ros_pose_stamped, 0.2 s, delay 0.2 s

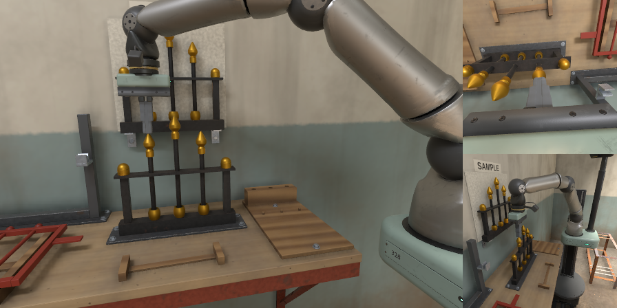R 610 -282 254, 1 -1 -100, 100 2 1, 0. Base. Camera 550 364 312, -21 -96 -19, -98 21 -1
pose: {position: {x: 0.6103, y: -0.2822, z: 0.2538}, orientation: {x: 0.701, y: 0.714, z: 0.001, w: 0.009}}
gripper: {position: 0.0000}
base: {forward: 0.0000, left: 0.0000, turn_left: 0.000}

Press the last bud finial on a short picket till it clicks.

pose: {position: {x: 0.6101, y: -0.2728, z: 0.2710}, orientation: {x: 0.701, y: 0.714, z: 0.000, w: 0.001}}
gripper: {position: 0.0400}
base: {forward: -0.0001, left: 0.0000, turn_left: 0.000}
